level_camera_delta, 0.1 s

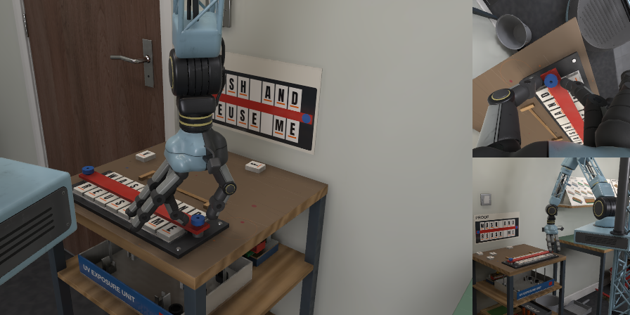R -66 462 798, 0 100 0, -94 0 -35, 34, tips 0 -30 176, 30 125 157, 0 28 178, -30 122 160. Base. Camera 524, 1 40 92, 100 -2 0

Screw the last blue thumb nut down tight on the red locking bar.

R500500500500449500501t500499500i500500500m500500500r500504496 B500500500
